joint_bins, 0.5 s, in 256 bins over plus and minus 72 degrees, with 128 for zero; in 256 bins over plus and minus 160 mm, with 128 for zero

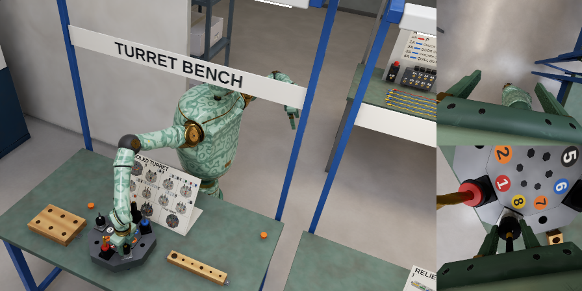R joints 38 117 -87 81 144 -58 141, 116 -726 142, -1 0 -100, -10 100 0, 41. L joints 74 86 -45 139 134 -126 112, 338 367 330, 31 11 -94, 30 -95 -1, 110. Torso joints 399. Base. Camera 930 -1331 1511, -42 66 -63, 81 59 7

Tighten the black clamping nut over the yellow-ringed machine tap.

128 127 127 127 128 128 128 73 128 128 128 128 129 127 129 255 128 128 128 128
